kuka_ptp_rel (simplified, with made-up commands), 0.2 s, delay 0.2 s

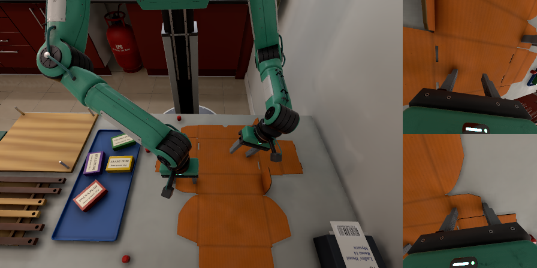R joints 56 8 -83 61 -119 73 -120, 623 3 14, 0 5 -100, -10 -99 -5, 61. L joints 14 18 -13 90 44 -95 11, 533 214 28, -4 -40 -92, -8 -91 40, 59. Torso joints 786. Base. Camera 868 49 619, -58 4 -81, 6 100 0

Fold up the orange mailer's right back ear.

R: PTP_REL {A1 0.92, A2 0.37, A3 0.19, A4 1.78, A5 0.36, A6 1.34, A7 1.05}
R: GRIP(59.9)
L: PTP_REL {A1 -0.09, A2 0.03, A3 0.02, A4 0.15, A5 0.01, A6 0.00, A7 0.03}
L: GRIP(59.7)
